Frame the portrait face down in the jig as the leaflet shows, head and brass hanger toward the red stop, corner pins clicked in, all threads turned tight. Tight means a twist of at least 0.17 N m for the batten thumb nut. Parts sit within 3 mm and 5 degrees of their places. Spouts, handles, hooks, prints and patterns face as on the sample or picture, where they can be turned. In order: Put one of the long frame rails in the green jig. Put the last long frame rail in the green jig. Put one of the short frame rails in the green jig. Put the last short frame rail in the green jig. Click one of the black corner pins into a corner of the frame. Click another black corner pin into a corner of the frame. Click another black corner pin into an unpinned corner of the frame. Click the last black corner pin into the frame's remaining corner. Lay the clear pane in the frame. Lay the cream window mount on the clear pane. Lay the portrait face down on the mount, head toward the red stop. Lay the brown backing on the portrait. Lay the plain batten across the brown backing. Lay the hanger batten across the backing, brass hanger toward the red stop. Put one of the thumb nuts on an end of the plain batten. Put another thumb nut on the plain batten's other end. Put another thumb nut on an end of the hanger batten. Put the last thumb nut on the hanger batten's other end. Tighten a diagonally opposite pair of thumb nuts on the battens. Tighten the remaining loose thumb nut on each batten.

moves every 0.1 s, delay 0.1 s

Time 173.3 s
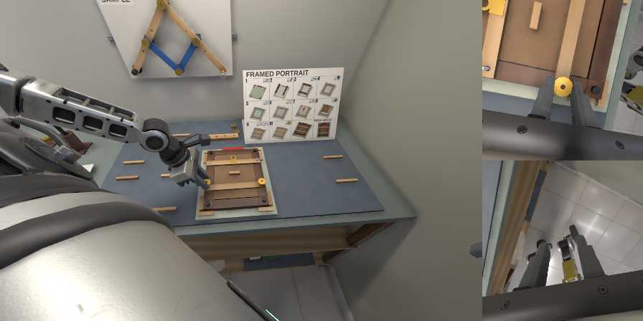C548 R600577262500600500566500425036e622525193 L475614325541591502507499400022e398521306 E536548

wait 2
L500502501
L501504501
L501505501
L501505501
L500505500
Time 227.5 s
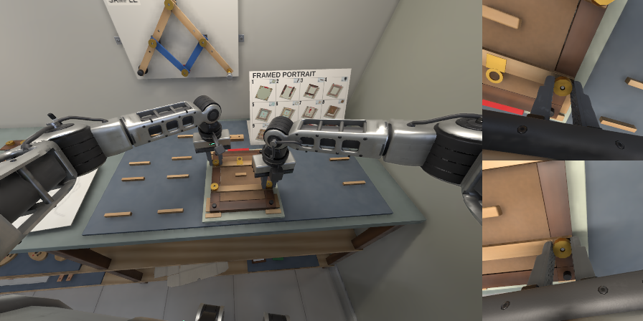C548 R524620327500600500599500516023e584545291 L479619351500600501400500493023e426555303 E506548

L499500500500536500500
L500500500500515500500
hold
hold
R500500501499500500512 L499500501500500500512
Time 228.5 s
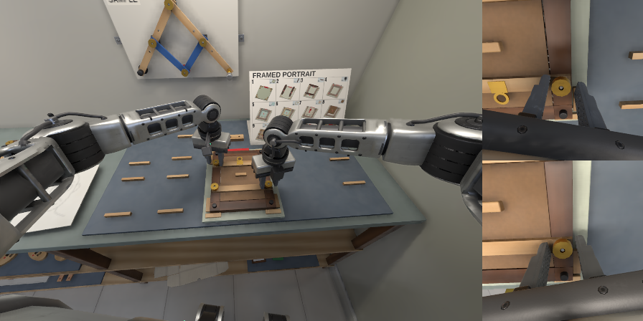C548 R524620327500600500596500527035e583545292 L479619351500600500401500512034e426554303 E506548

R500500500500499500500 L500500500500443500500e501504499
L500500500501443500500
L500500500500443500500
L500500500500443500500
L500500500500443500500
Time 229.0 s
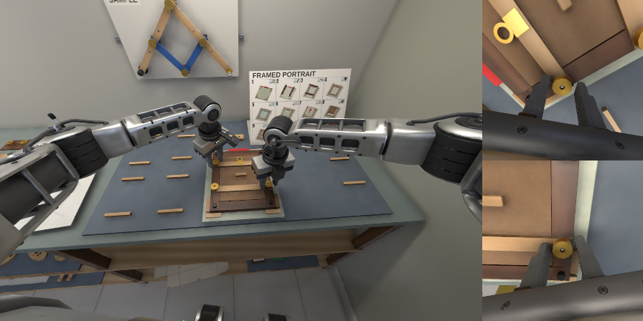C548 R524620327500600500595500532035e583544292 L479619351500600500439500420034e426557302 E506548

L500501499500443500500e500504498
L500500500500443500500
L500499500500443500500
L501500500500443500500
L501501500500443500500
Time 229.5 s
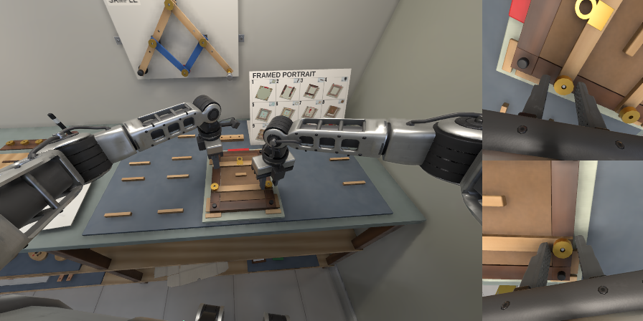C548 R524620327500600500595500531035e583544291 L479619351500600500538500408034e427560301 E506548

L500500500500443500500
L499500500500443500500e502506498
L500500500500443500500
L500500500500443500500
L500500500500443500500
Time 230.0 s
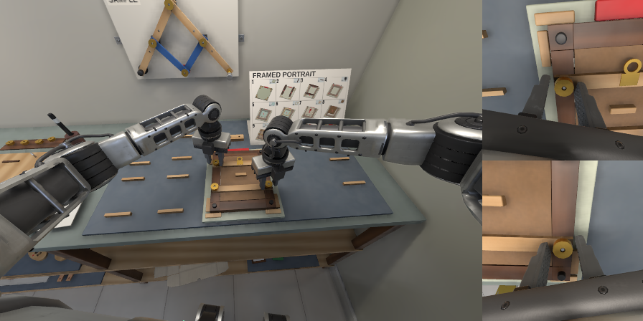C548 R524620327500600500595500531035e583544291 L479619351500600500599500487034e428564300 E506548

L500500500500443500500
L500501500500443500500e503507497
L500501500500443500500
L500500500500443500500
L500500500500446500500
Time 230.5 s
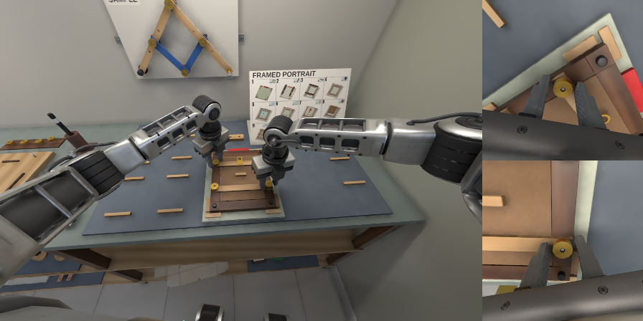C548 R524619327500600500595500531035e584544291 L479619351500600500561500579034e430568298 E506548

L500500500500466500500
L500500500500487500500
hold
hold
R500500500500500500466 L500500500501501500466
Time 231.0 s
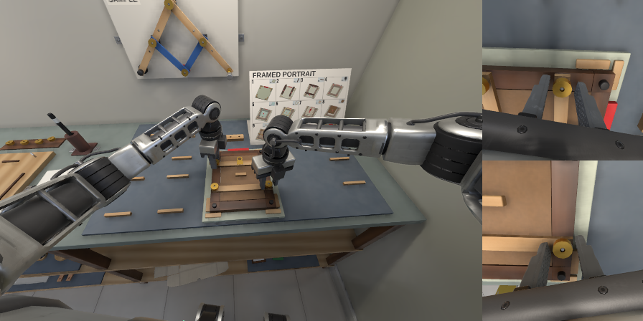C548 R524619327500600500595500531035e584544291 L479619351500600500514500599034e432571296 E506548

L501500499501504500500
L501500499500523501500
L501500499500545501500
L500500499500557500500e493488506
R500500500501500500500 L500500500500559500500
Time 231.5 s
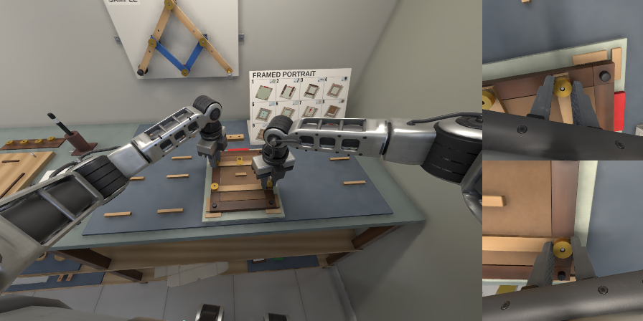C548 R524619327500600500595500531023e584544291 L479619351499600500544500590023e431570297 E506548

L500500499499559500500
L500500499499560500500
L499500500500560501500
L499500500500558501500
L499500499500559501500
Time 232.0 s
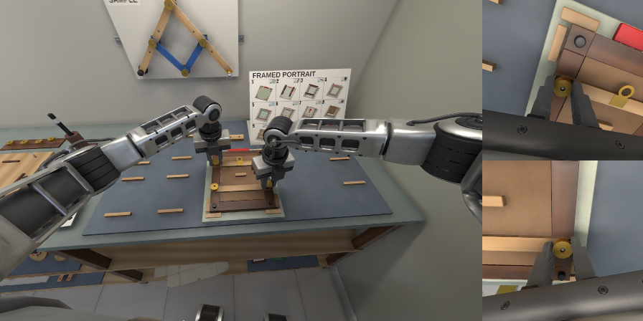C548 R524620327500600500595500531023e584544291 L479619351500600501600500507023e429565299 E506548

L499500500500560500500e495489504
L499500500499560500500
L500499501500558501500
L500499500500559501500
L500499500500560500500
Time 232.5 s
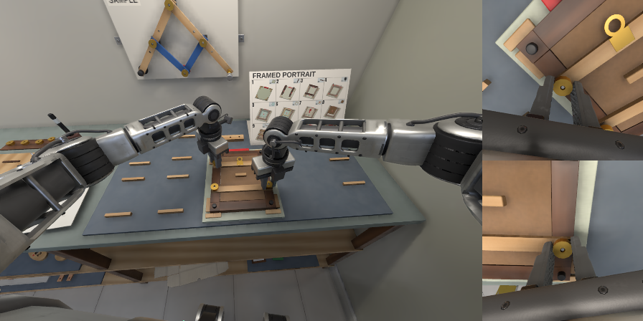C548 R524620327500600500595500531023e584545291 L479619350500600500557500418024e427561301 E506548

L500499500500560500500
L501500500500560500500
L501500500500561500500e499491504
L501500499500560500500
L499500500500560500500
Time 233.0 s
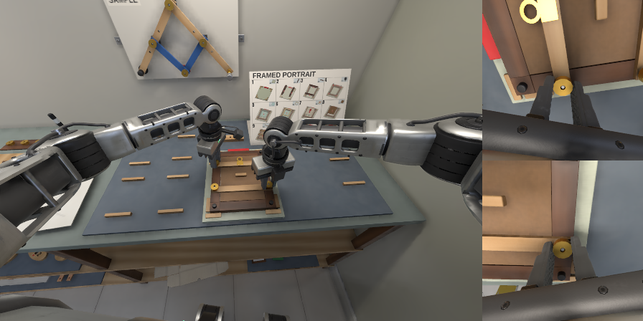C548 R524620327500600500595500531023e584544291 L479619351500600500457500410023e426557302 E506548

L500500499500560500500
L500500499500561501500
L500500499500560501500
L499500500500558500500
L499500500500555500500e499492503
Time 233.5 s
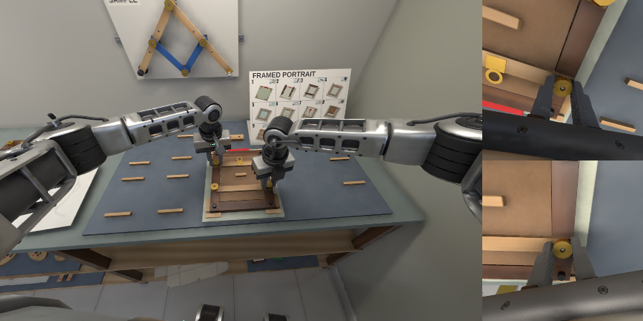C548 R524620327500600500595500531023e584544291 L479619350500600500400500493023e426554303 E506548

L499500500500536500500
L499500500500515500500
hold
hold
R500500501500500500511 L499500501500500501511
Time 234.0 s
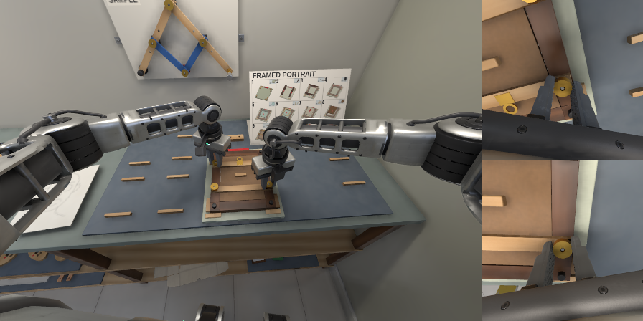C548 R524620327500600500595500531023e584544291 L479619350500600501410500544022e425552304 E506548

R501500501500499500500 L499500501499496501500
R500500500500491500500 L500500501499477500500
R500500499500484500500 L500500500500455500500
R499499499500487500500 L500500500501443500500
L500499500501441500500
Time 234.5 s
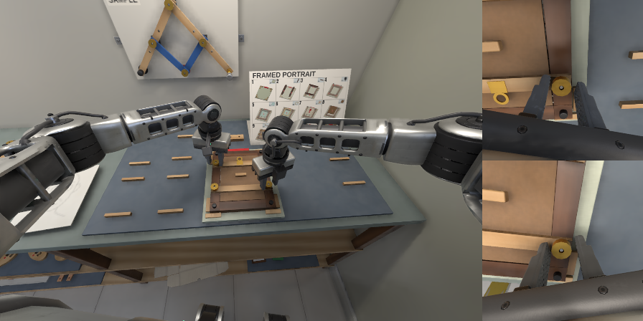C548 R525620327500600500591500542034e584544291 L479619351500600500401500512033e426553304 E506548

R500500500 L500500500500441500500
L500500500500441500500e501503499
L501500499500441500500
L500500500500441500500
L500500500500441500500
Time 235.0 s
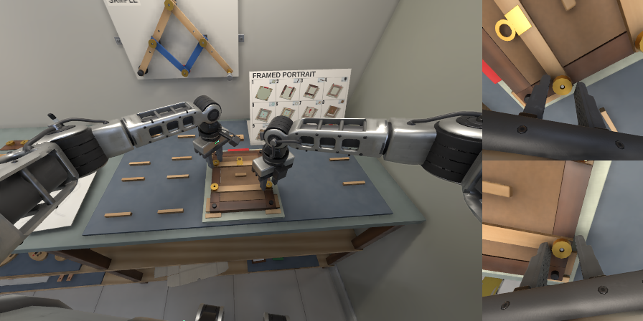C548 R524620327500600500589500546034e584544292 L479619351500600500443500418033e426556303 E506548

L500500500500441500500
L501500500500442500500
L500500500500442500500e502505499
L500500500500441500500
L500500500500441500500
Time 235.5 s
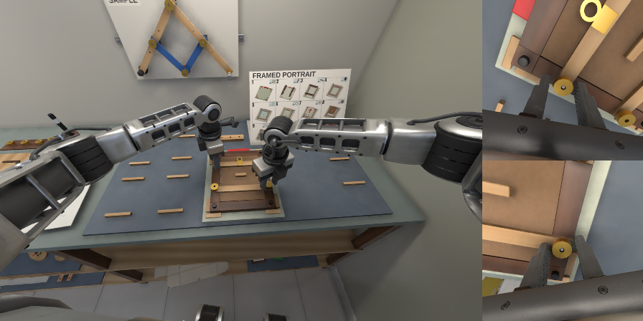C548 R524620327500600500589500546034e584544292 L479619351500600500545500411033e427560301 E506548

L500500500500441501500
L500501500500441501500
L500500500501441500500e502506498
L500500500501441500500
L500500500501441500500
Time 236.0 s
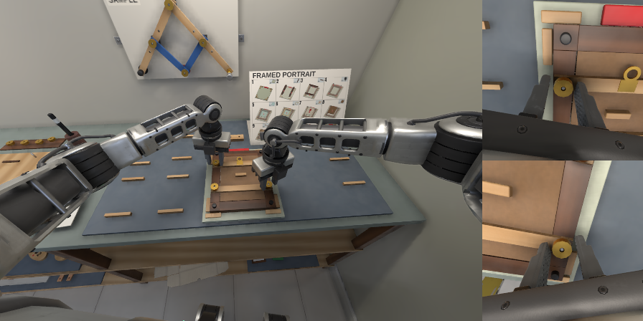C548 R524620327500600500589500546034e584544292 L479619351499600500600501498033e428564300 E506548

L500500500500441500500
L500500500500441500500
L500500500500441500500
L500500500501441500500e504508496
L500500500501445500500
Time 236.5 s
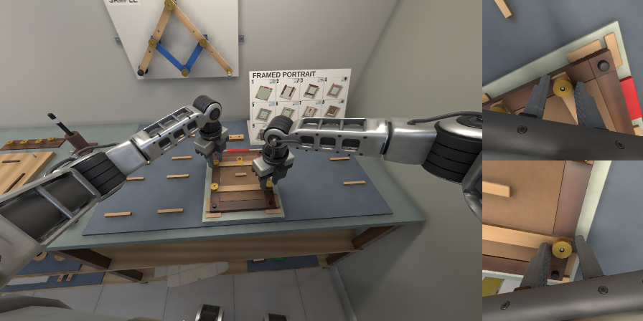C548 R524619327500600500589500546034e584544292 L479619351499600500549501587033e431569297 E506548

L500500500500466500500
L500501500500487500500
L500500500
hold
R500500500500500500466 L500500500500501500466
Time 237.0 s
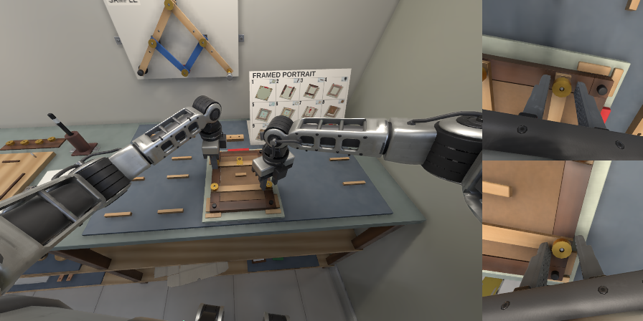C548 R524619327500600500589500546034e584544292 L479619351500600500498500600033e432571296 E506548

L500500500
L500500499500504500500
R500500500 L500500500500524500500
L500500500500547500500
L501500499500558499500e492489505
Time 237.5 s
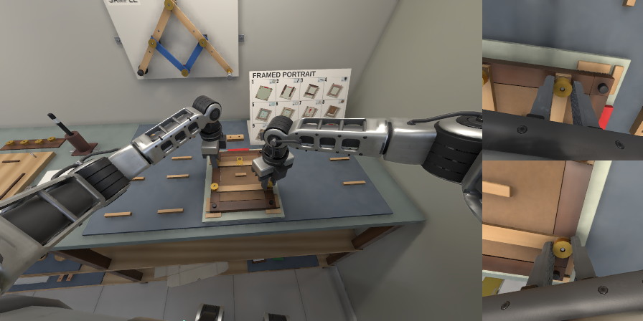C548 R524619327500600500589500546024e584544292 L479619351500600500511500599024e432571296 E506548

L501500499500560500500
L499500500500560500500
L500500499499562500500
L500500499499562500500
L499500499500561500500
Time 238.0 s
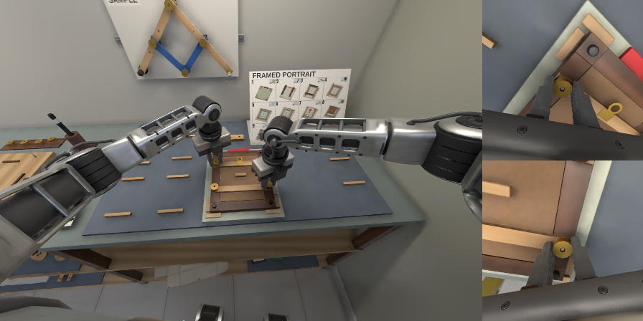C548 R524620327500600500589500546024e584544292 L479619351500600500592500539023e429566299 E506548

L499500499500560500500
L499500499500562501500e496489505
L499500500500562501500
L499500501500562500500
L500500500500562500500
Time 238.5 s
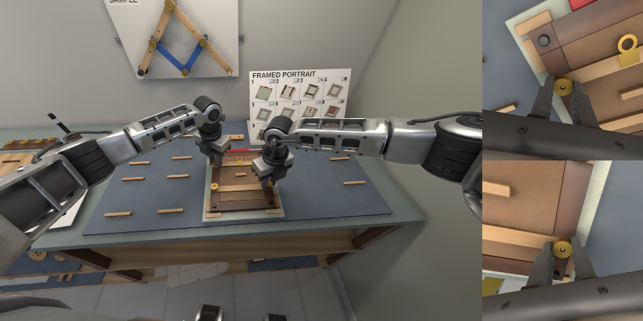C548 R524619327500600500589500546024e584544292 L479619350500600500579500438023e427561301 E506548

L500500500500562500500
L500500500500561500500
L500500500500560500500e498491503
L501500500500562500500
L501500499500562500500
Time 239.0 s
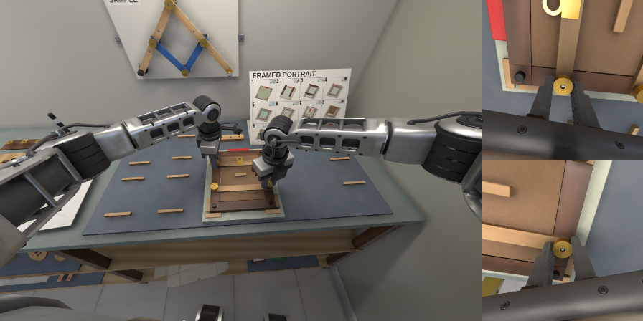C548 R524619327500600500589500546024e584544292 L479619351500600500483500402024e426558302 E506548

L501500499500561500500
L500500499500561500500
L500500499500563500500
L499501499500562500500
L499501500500561500500e499492503
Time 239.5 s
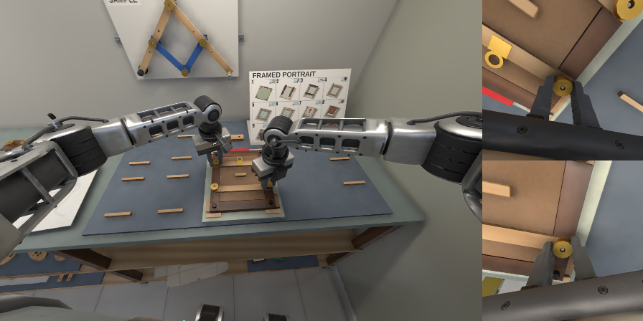C548 R524620327500600500589500546024e584544292 L479619351500600500405500469023e426555303 E506548

L499501500500558501500
L499500500500539501500
hold
L499500500
hold
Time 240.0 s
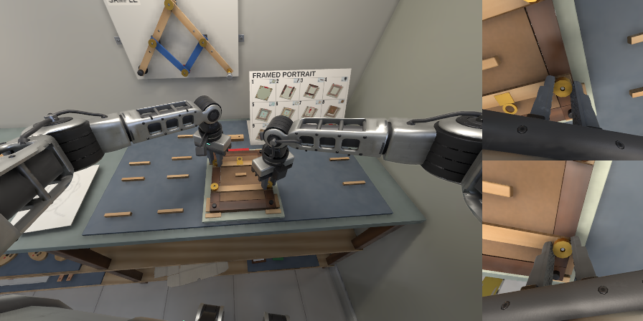C548 R524619327500600500589500546024e584544292 L479619350500600500410500543023e426552304 E506548

R500500500501500500510 L499500500500501500511
hold
R500500500500504500500 L500500500499497500500
R500500500500523500500 L500500500499478500500
R500500500500544501500 L500500500500459500500
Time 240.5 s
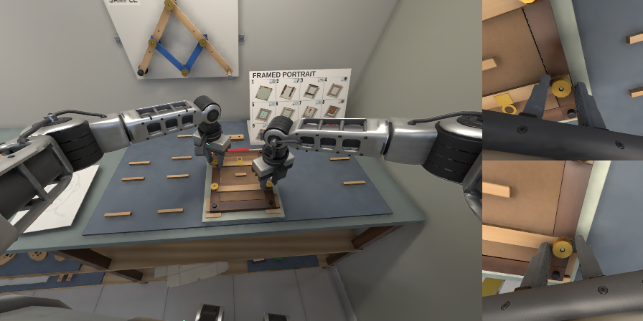C548 R524619327500600500590500544034e584544292 L479619351500600500409500542034e425552304 E506548

R500500500500555501500 L500500500500450500500
R500500500500557500500 L500500500500449500500
R500500500500557500500 L500501500500448500500e500503499
R500500499500557500500 L500500500500448500500
R500500500500557500500 L500500501500448501500
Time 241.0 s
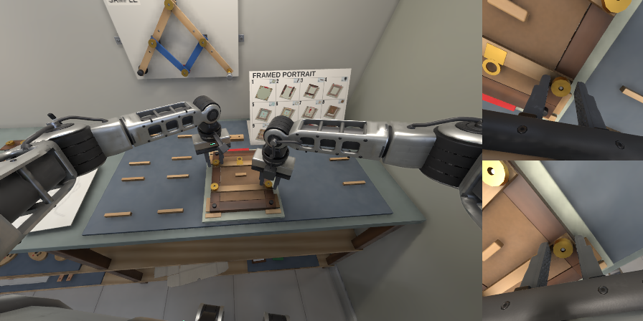C548 R524619327500600501589500455034e584546291 L479620350500600499408500460034e426555303 E506548

R500500500500557501500 L500500500500448501500
R500501500500557501500 L500501500500448500500
R500500500500557500500 L500500500500448500500
R500500500500557500500 L500500500500448500500e501503499
R500500500500553500500 L501500500500448500500
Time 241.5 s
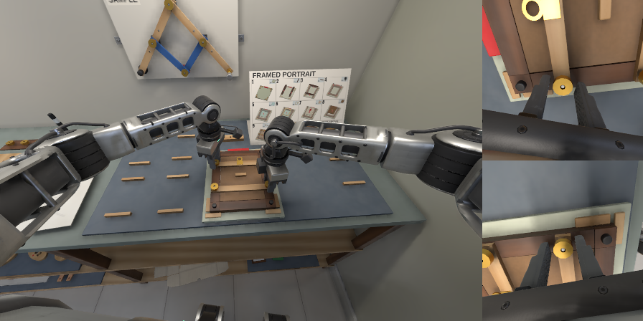C548 R524619327500600501505501400034e585550290 L479619351500600500480500402034e426558302 E506548

R500500500500534500500 L500500500500448500500
R499500500500513500500 L500500499500451500500
L500500500500469500500
L501500500500488500500
hold
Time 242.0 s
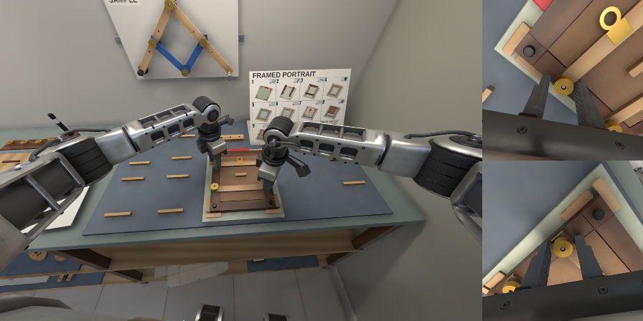C548 R524620327500600501455501410034e584551289 L479620350500600500559500419034e427561301 E506548

hold
R500500500500500500466 L500500500500501500466
L500500500500504500500
R501500500499500500500 L500500501500522500500
L500500501500543500500
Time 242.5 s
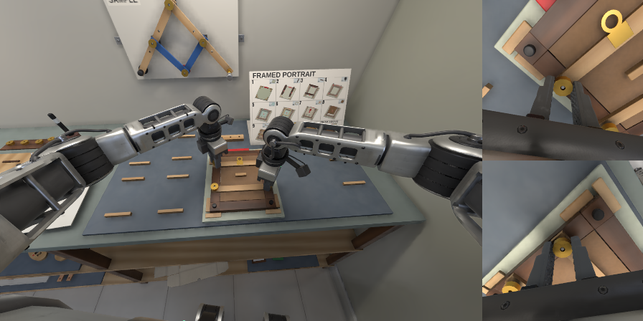C548 R524620327500600501456501410024e584551289 L479620350500600500560500420023e427561301 E506548

L500500500500554500500
L500500500500555500500e498491503
L500500500500556500500
L501500500500558500500
L500500499500558500500
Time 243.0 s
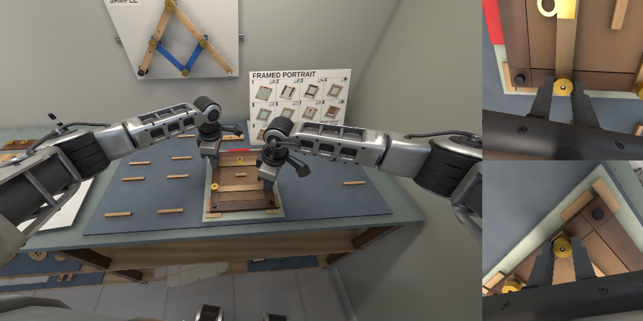C548 R524620327500600500456500410023e585552289 L479620351500600500478500403024e426557302 E506548

L500500499500556500500
L500500499500556500500
L500501499500558500500
L499501499499558500500e499492503
L499501499499556500500
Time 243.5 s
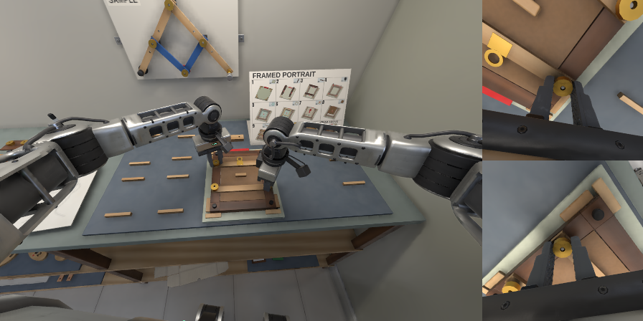C548 R524620327500600500456500410023e584552289 L479620351500600500406500467023e426555303 E506548

L499501500500556500500
L499501500500555500500
L499500500500536501500
hold
L499500500
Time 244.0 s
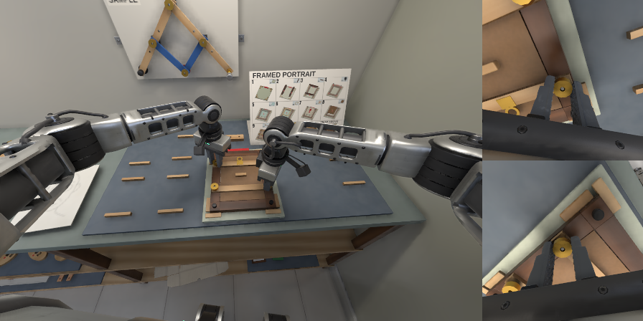C548 R524620327500600500456500410023e584551289 L479620351500600499414500552022e426552304 E506548

hold
hold
R501500500499500500511 L499500500501500500512
L499500500501497500500
R500500500499496500500 L500500500500478499500
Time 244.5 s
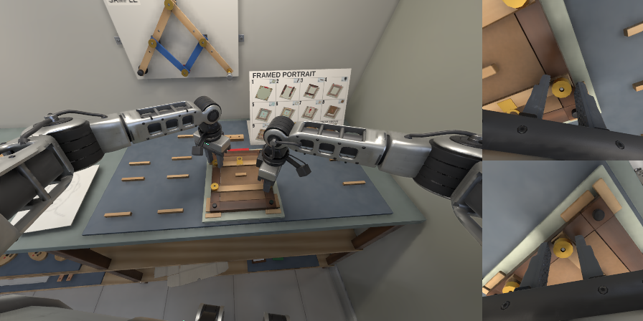C548 R525620327500600500456500410034e585551289 L479620351500600500415500553034e426552304 E506548

R499500500499492500500 L500500500500457499500
R499500500500494500500 L500500500500446500500e500502499
L500500500500444500500
L501500500500443500500
L500501500500443500500
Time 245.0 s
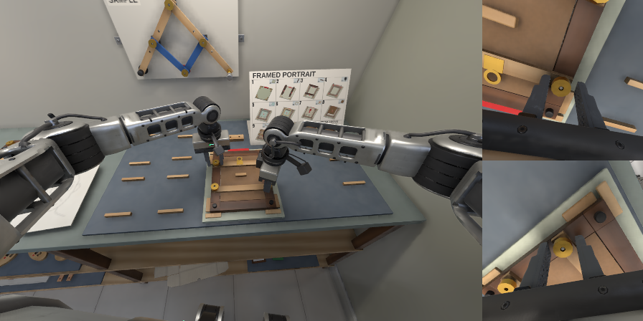C548 R524620327500600500463500407034e584551289 L479620351500600500404500473034e425554303 E506548

L500500500500444500500
L500500500500444500500
L500500500500444500500e501504499
L500500500500444500500
L500500500500444500500
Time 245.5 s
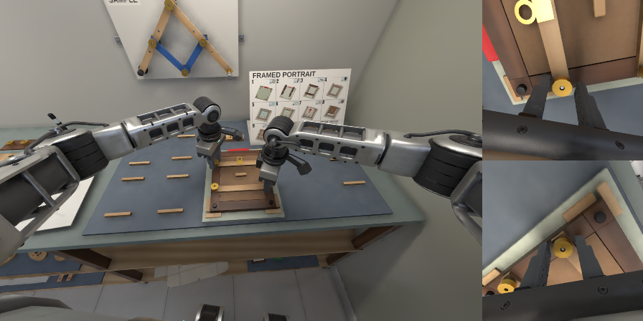C548 R524620327500600500462500407034e584551289 L479620351500600501474500404034e426557302 E506548

L500500500500443499500
L500500500500443499500
L500500500500447500500e502504499
L501500500500467500500
L500500500500488500500
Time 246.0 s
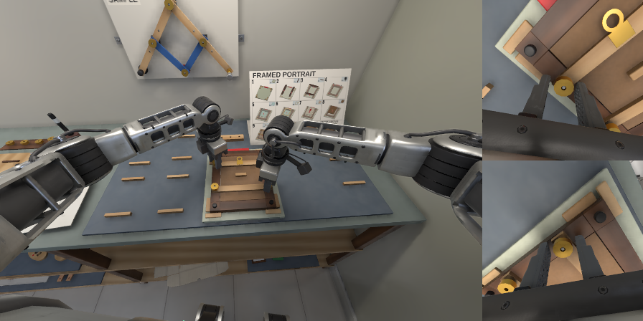C548 R524619327500600500462500407034e584551289 L479620351500600500565500424034e426561301 E506548

L500500500
hold
R500500500500500500466 L500500500500500500466
R500500499 L501500500
L501500501500504500500
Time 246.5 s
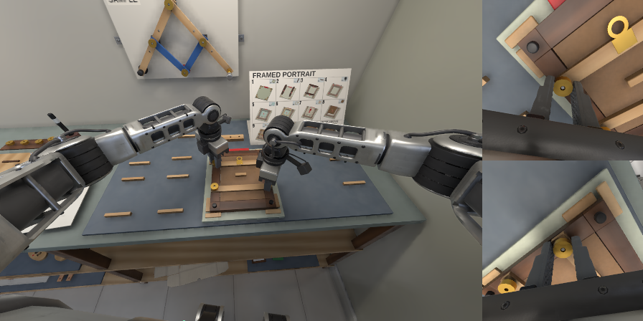C548 R524619327500600500462500407024e584551289 L479620350500600500569500427023e426561301 E506548

L501500501499524500500
L500500501500546500500
L500500500500557500500
L499500500500559500500
L500500500500559500500
